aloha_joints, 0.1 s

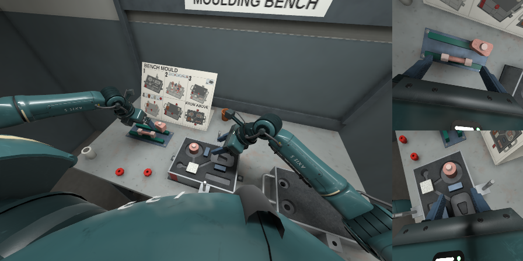R joints 44 20 -57 100 -118 73 -23, 438 51 136, 8 59 -80, 99 -12 1, 58. L joints 65 79 -85 105 -112 55 36, 457 421 111, 34 2 -94, 6 -100 0, 110. Torso joints 437. Base. Camera 104 26 583, 63 22 -74, 33 -95 0
[1.142, 1.378, -1.489, 1.828, -1.950, 0.967, 0.621, 1.00, 0.773, 0.345, -0.987, 1.744, -2.058, 1.275, -0.395, 0.53, 0.437, 0.000, 0.000, 0.000]

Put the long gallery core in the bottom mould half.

[1.141, 1.379, -1.489, 1.830, -1.954, 0.965, 0.627, 1.00, 0.718, 0.506, -0.910, 1.920, -2.117, 1.286, -0.185, 0.53, 0.437, 0.000, 0.000, 0.000]
